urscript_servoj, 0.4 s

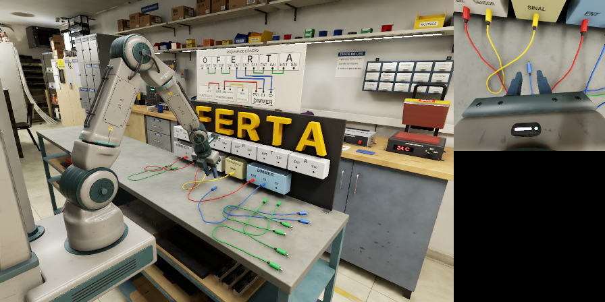R joints -7 21 -7 125 39 11 -47, 557 21 947, 44 8 -90, 18 -98 0, 30. Torso joints 519. Base. Camera -177 -680 1363, 73 61 -29, 65 -76 2
servoj([-0.1173, 0.3600, -0.1269, 2.1756, 0.6772, 0.1953, -0.8141])
rq_move(184)
set_torso([0.519])
set_base([0.000, 0.000, 0.0000])

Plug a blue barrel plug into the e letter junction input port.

servoj([-0.0578, 0.3936, -0.0592, 2.1766, 0.7084, 0.1604, -0.8617])
